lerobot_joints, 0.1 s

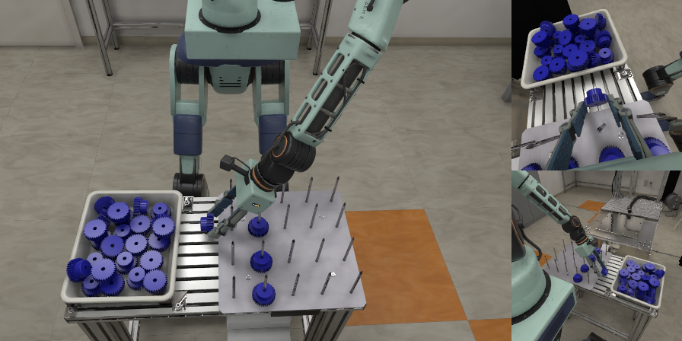R joints -53 75 -40 111 31 22 92, 421 -35 51, 1 -55 -84, -100 -1 0, 49. Torso joints 346. Base. Camera 958 -6 871, -64 6 -76, 5 100 4
{"j1.pos": -52.8, "j2.pos": 75.3, "j3.pos": -39.8, "j4.pos": 111.2, "j5.pos": 31.0, "j6.pos": 21.6, "j7.pos": 91.9, "grip.pos": 35, "t1.pos": 346.2, "forward.pos": 0.0, "left.pos": 0.0, "turn_left.pos": 0.0}

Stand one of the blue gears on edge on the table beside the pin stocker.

{"j1.pos": -52.4, "j2.pos": 75.3, "j3.pos": -39.5, "j4.pos": 111.1, "j5.pos": 31.1, "j6.pos": 21.3, "j7.pos": 91.7, "grip.pos": 29, "t1.pos": 346.1, "forward.pos": 0.0, "left.pos": -0.2, "turn_left.pos": 0.0}
